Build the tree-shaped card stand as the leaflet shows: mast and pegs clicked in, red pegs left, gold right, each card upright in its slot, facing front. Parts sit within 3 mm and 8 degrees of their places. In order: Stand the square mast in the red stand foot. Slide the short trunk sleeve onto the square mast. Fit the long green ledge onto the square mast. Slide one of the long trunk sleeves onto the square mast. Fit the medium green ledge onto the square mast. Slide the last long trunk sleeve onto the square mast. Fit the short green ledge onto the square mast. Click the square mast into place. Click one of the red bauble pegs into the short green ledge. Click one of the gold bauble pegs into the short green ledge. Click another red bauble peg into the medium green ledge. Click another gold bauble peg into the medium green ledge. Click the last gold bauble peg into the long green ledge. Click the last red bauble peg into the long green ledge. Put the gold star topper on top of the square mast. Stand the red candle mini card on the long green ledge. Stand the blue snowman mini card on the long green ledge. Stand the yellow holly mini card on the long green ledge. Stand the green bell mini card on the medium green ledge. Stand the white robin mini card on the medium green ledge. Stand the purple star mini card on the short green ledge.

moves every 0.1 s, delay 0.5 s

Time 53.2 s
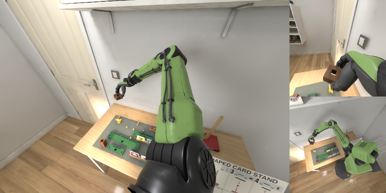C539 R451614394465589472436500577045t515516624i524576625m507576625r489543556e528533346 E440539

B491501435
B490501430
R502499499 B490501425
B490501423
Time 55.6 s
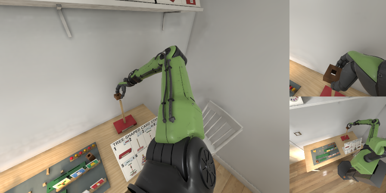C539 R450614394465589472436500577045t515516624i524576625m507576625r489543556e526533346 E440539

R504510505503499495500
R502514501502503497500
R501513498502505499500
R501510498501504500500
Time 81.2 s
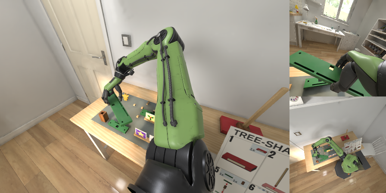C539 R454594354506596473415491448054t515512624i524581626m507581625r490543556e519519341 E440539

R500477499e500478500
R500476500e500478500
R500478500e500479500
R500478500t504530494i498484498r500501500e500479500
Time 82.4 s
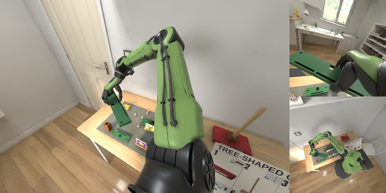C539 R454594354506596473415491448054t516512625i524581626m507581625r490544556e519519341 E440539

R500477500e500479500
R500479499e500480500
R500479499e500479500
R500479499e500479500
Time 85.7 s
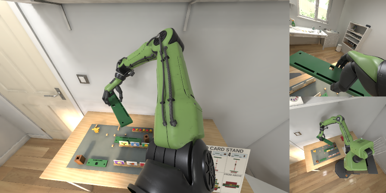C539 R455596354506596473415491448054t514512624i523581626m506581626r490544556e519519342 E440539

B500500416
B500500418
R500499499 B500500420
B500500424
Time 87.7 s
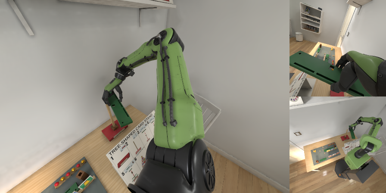C539 R454595354506596473415491448054t514512624i523581626m506581626r490544556e519519342 E440539

R489507511501518496500
R489507511500519496500
R489507512500519497500
R489506512500519498500
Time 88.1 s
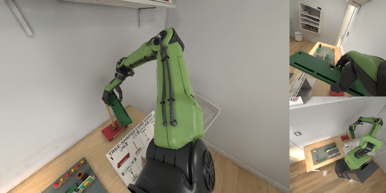C539 R454596355506596473413492451054t514512624i523581626m506581626r490544556e519519342 E440539

R490504513500519499500
R491504514499518499500
R491504514499518500500
R490503514499519500500
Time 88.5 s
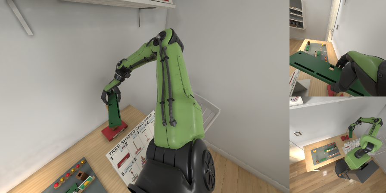C539 R449599359504596472403497477054t514512624i523581626m506581626r490544556e519520342 E440539

R491502515499519501500
R492501515499518501500
R492502515498518501500
R492502515499519502500
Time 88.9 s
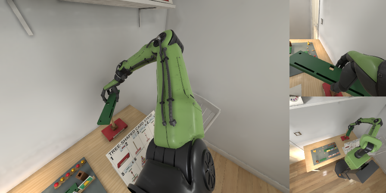C539 R445602365497595470400499504054t514512624i523581626m506581626r490544556e519521342 E440539

R492505515500519502500
R493509513500518502500
R495517508502516500500
R496523504504513499500
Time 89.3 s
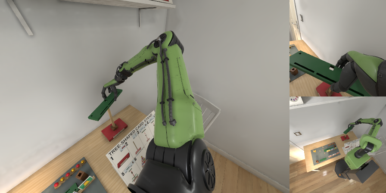C539 R440603372488595470405498532054t514512624i523581626m506581626r490544556e519521343 E440539

R498523501504509498500
R499519499503505497500
R499513498503503497500
R500510498502502498500
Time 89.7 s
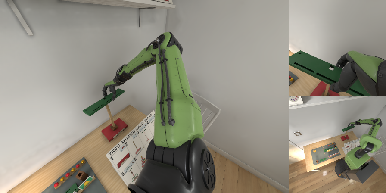C539 R437608378479594475417496556054t514512624i523581626m506581626r490544556e518523343 E440539

R500505499
hold
hold
R499501500499500499500
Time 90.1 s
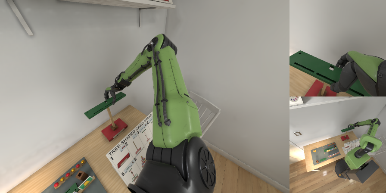C539 R437616378480596482423496563054t514512624i523581626m506581626r490544556e513524344 E440539

R499502499498501499500
R499503499499501499500
R499504499500501499500
R499504500500501499500
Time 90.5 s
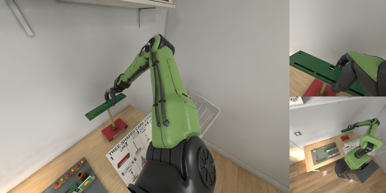C539 R437617378481597483423496564054t514512624i523581626m506581626r490544556e512524344 E440539

R499505499500501499500
R500507499501501498500
R500508499501501498500
R499505499
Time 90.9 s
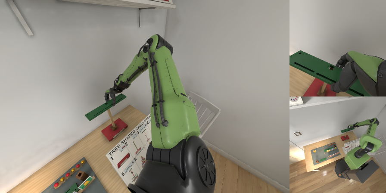C539 R437619378482597482424498565054t514512624i523581626m506581626r490544556e510524344 E440539

hold
hold
hold
hold
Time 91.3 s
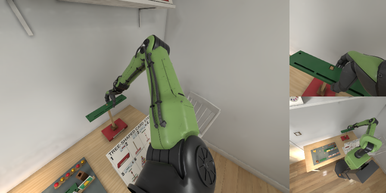C539 R436622378485597483425500567054t514512624i523581626m506581626r490544556e507524344 E440539

R500500500
R500502500e501503500
R500506500e501507500
R500511500e500512500
R500515500e500516500
R500520500e499519500
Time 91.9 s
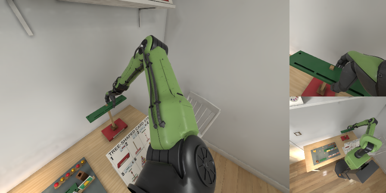C539 R436623378485597483426500567054t514512624i523581626m506581626r490544556e506524343 E440539

R499524500e498522500
R499527500e496523500
R499527500e497523500
R499524500t504531494m500486497e499522500
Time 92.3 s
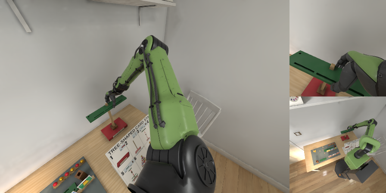C539 R436622378485597483425500567054t514512624i523581626m506581626r490544556e507524344 E440539

R499522500e500522500
R500522500e500522500
R500522500e500522500
R499524500e499522500
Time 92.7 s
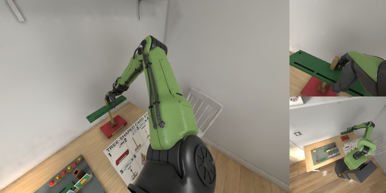C539 R437624378486598484426501567054t514512624i523581626m506581626r490544556e506525344 E440539

R499524500e499522500
R499523500e499522500
R499522500e500522500
R500522500e500522500
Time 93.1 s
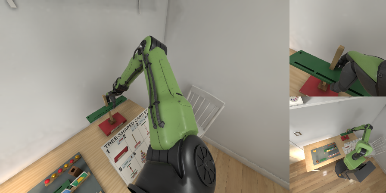C539 R437624378486598483426501567054t515512625i523581626m506581625r490544556e506525344 E440539

R500522500t502531494e501522500
R499523500e500522500
R499523500e499522500
R499523500e499522500
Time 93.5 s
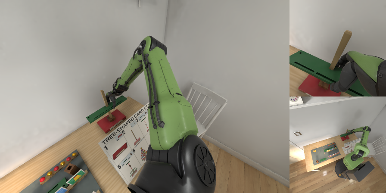C539 R436624377486598484426501567054t515512625i523581626m506581625r490544556e505525344 E440539

R500523500e500523500
R500523500e500522500
R499523500e500522500
R499521500e500522500
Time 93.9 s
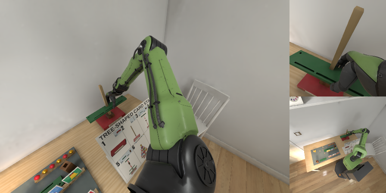C539 R436624377486598484426501567054t515512625i523581626m506581625r490544556e505525344 E440539

R499518501t501531494e503521500
R500513501e504518500
R500509500e502511500
hold
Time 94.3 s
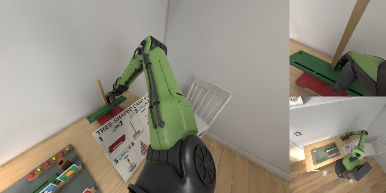C539 R436624377486598484426501567054t515512625i523581626m506581626r490544556e506525344 E440539

hold
hold
hold
hold
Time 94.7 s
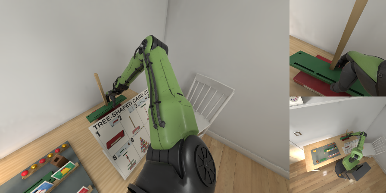C539 R436622378485597483425500567054t514512624i523581626m506581626r490544556e506524343 E440539

hold
Rt502525496i499488499m500489498
Rt501510499i500495499m500496499
Rt500499500i500501500m500501500
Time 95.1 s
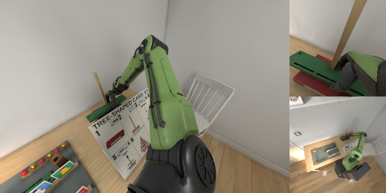C539 R436622378485597483425500567054t514512624i523581626m506581626r490544556e506524343 E440539

Rt500498500i500502500m500502500
Rt500497500i500503500m500503500
Rt500497500i500504500m500504500
Rt501491500i500509500m500508500r500498504
Rt501493500i500506500r500499505
Rt501496500r500499505
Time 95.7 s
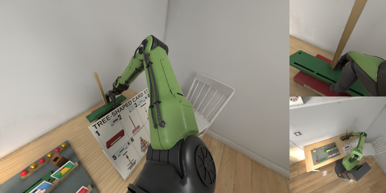C539 R436622378485597483425500567058t514510624i524583626m506583626r490544556e507524344 E440539

Rr500499505
Rr500499504
Rr500498504
hold
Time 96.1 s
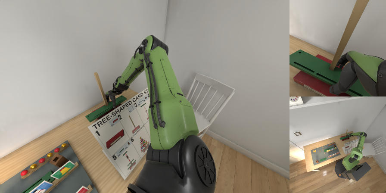C539 R436622378485597483425500567073t515503625i524591626m506590626r490542559e507524344 E440539

hold
hold
hold
R501501499
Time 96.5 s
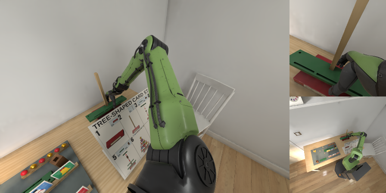C539 R436622378485597483425500567074t515502625i524591626m506591626r490541565e507524344 E440539

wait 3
R502491503499499502500
R505481506498497505500
R509473509496495507500
R511468510495493508500
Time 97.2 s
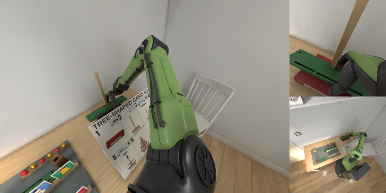C539 R437623378485597483425500567074t515502625i524591626m506591626r490540566e507524344 E440539

R508460513497491508500
R505453514501490508500
R501450513506490509500
R499449511510491509500
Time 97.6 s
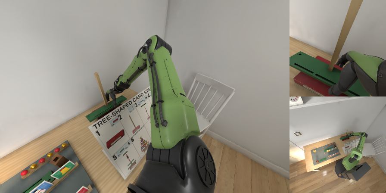C539 R438617379481596480424498564074t515502625i524591626m506591626r490540566e515525344 E440539

R497450508512492509500
R495450505513492509500
R494451499514491508500
R493451493514491507500
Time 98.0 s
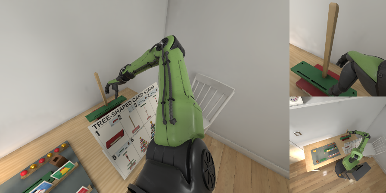C539 R440599385472593476416489554074t515502625i524591626m506592626r490540566e525524343 E440539

R492453485513490506500
R491457478512489505500
R490465468511488502500
R488474460511487500500
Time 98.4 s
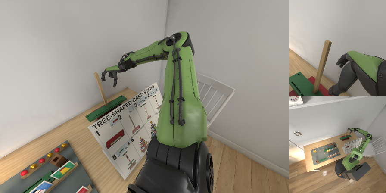C539 R438577388462592489413469539074t515502625i524591626m506592626r490540566e531520340 E440539

R486492455509487497500
R486510454508489494500e493482490
R487527460506492492500
R489538467505495491500
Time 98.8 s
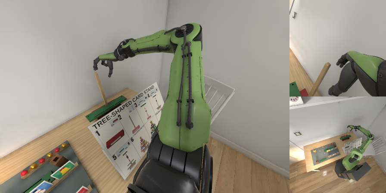C539 R434558382456590500412456517074t515502625i524591626m506592626r490540566e534513336 E440539

R491542474506497491500
R494547476506498491500
R497548477507498491500
R500546478508497492500
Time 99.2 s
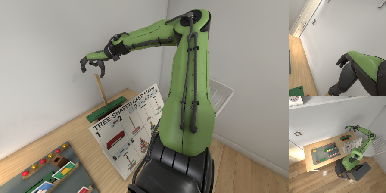C539 R429558363461592506408461496074t515502625i524591626m506592626r490540566e531506332 E440539

R503540477509496492500
R505532476509495493500
R504519484506496496500
R502507494
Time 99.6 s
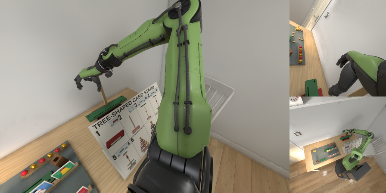C539 R426577352474596512404475489074t515502625i524591626m506592626r490540566e521502331 E440539

hold
hold
hold
hold
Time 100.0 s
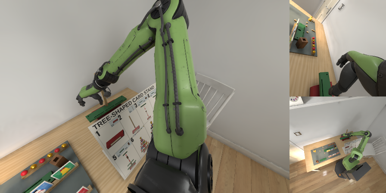C539 R428593342483596524403488480074t515502625i524591626m506592626r490540566e513501330 E440539

B500500503
B500500514
B500500530
R499499499 B500500546
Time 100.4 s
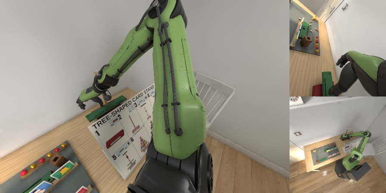C539 R428592342483596524403488480074t515502625i524591626m506592626r490540566e513501330 E440539

B500500559
B500500566
R500500499 B500500570
B500500569
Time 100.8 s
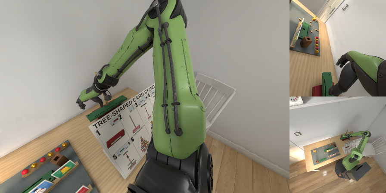C539 R428592342483596524403488480074t515502625i524591626m506592626r490540566e511501330 E440539

B500500565
B500500557
B500500545
B500500530
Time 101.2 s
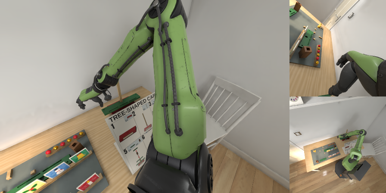C539 R428592342483596524403488480074t515502625i524591626m506592626r490540566e510501330 E440539

B500500514
R501500501
hold
hold
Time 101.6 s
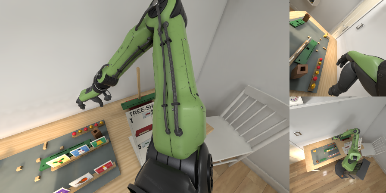C539 R428592342483596524403488480074t515502625i524591626m506592626r490540566e512500330 E440539

hold
hold
R500502500
R500505500e500505500
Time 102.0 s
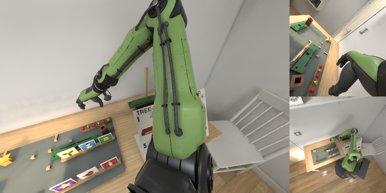C539 R428592342483596524403488480074t515502625i524591626m506592626r490540566e513501330 E440539

R500506500e500508499
R499503500
hold
R500500499
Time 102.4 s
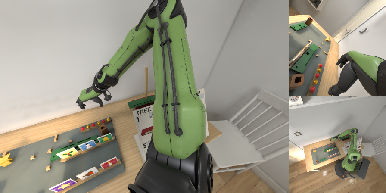C539 R428593342483596524403488480074t515502625i524591626m506592626r490540566e513501330 E440539

hold
hold
R504505487504495499500t500504500i500496500m500495500
R508510474507491497500t500511500i500489500m500488500
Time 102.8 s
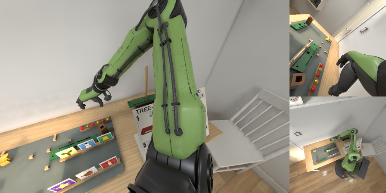C539 R428592342483596524403488480074t515502625i524591626m506592626r490540566e513501330 E440539

R511511468509489497500t500508500i500495500m500493500
R514510467510488497500t500507500i500497500m500497499
R516510468510488496500t500501500i500497500m500497500
R518509469509489496500t500502500i500498500m500497500
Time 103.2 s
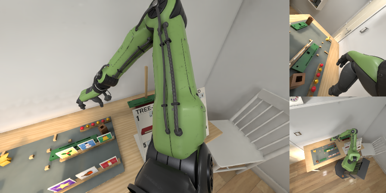C539 R428593340483595526403489477073t515503625i524590626m506591626r490540566e513500329 E440539

R518509470508489497500t501513499i500492500m500492499r500501498
R518507474508490497500t500502500i500498500m500498500r500501500
R511504485505494498500t500512498i500493499m500494499r500500499
R504501495t499495500i500502500m500503501r500500501
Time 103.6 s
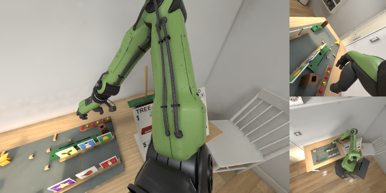C539 R434598327483592536408499460056t515512625i524583626m506583625r490540566e510497326 E440539

Rm500503500
Rr500500501
hold
hold
